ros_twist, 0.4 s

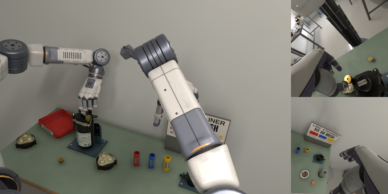R 514 -217 473, 0 0 -100, 100 0 0, 96, tips 15 -12 123, 21 106 124, 4 106 125, -13 107 122, -28 104 102. L 564 227 239, -1 -1 -100, 91 42 -1, 16, tips 15 -25 124, 15 -69 126, 6 -43 74, -10 -40 66, -21 -39 59. Camera 13 -544 875, 66 55 -52, 67 -74 6

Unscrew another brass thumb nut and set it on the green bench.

right_twist: {linear: {x: 0.000, y: 0.000, z: 0.000}, angular: {x: 0.00, y: 0.00, z: 0.00}}
right_gripper: {position: 0.096}
right_thumb: {thumb_x: 0.000, thumb_y: 0.000, thumb_z: 0.000}
right_index: {index_x: 0.000, index_y: 0.000, index_z: 0.000}
right_middle: {middle_x: 0.000, middle_y: 0.000, middle_z: 0.000}
right_ring: {ring_x: 0.000, ring_y: 0.000, ring_z: 0.000}
right_little: {little_x: 0.000, little_y: 0.000, little_z: 0.000}
left_twist: {linear: {x: 0.001, y: -0.001, z: -0.003}, angular: {x: 0.00, y: 0.01, z: -0.02}}
left_gripper: {position: 0.016}
left_thumb: {thumb_x: 0.000, thumb_y: 0.000, thumb_z: 0.000}
left_index: {index_x: 0.000, index_y: 0.000, index_z: 0.000}
left_middle: {middle_x: 0.000, middle_y: 0.000, middle_z: 0.000}
left_ring: {ring_x: 0.000, ring_y: 0.000, ring_z: 0.000}
left_little: {little_x: 0.000, little_y: 0.000, little_z: 0.000}
